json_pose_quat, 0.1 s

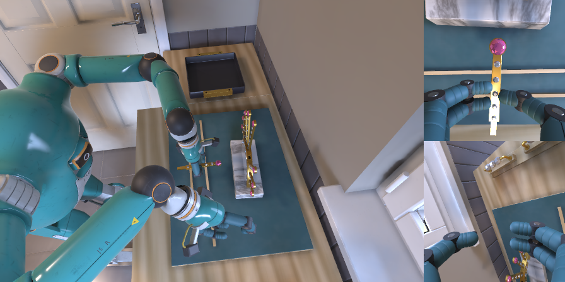R 598 -350 261, 62 -15 -77, -73 26 -64, 40, tips 0 -29 129, 12 28 131, -12 28 130. L 530 -72 89, 17 2 -99, -6 -100 -3, 7, tips 0 14 130, 12 -10 131, -12 -11 131. Base. Camera 538 -531 853, 4 59 -81, 100 -10 -2
{"right": {"position": [0.598, -0.350, 0.261], "rotation": [0.223, -0.552, 0.761, -0.257], "gripper": 0.040, "thumb": [0.000, -0.029, 0.129], "index": [0.012, 0.028, 0.131], "middle": [-0.012, 0.028, 0.130]}, "left": {"position": [0.530, -0.072, 0.089], "rotation": [0.012, -0.996, 0.030, -0.085], "gripper": 0.007, "thumb": [0.000, 0.014, 0.130], "index": [0.012, -0.010, 0.131], "middle": [-0.012, -0.011, 0.131]}, "base": [0.000, 0.000, 0.000]}

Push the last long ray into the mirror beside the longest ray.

{"right": {"position": [0.598, -0.350, 0.260], "index": [0.012, 0.028, 0.130]}, "left": {"position": [0.542, -0.078, 0.118], "rotation": [0.014, -0.982, 0.067, -0.175], "gripper": 0.000, "thumb": [0.000, 0.005, 0.125], "index": [0.012, -0.004, 0.127], "middle": [-0.012, -0.005, 0.128]}}
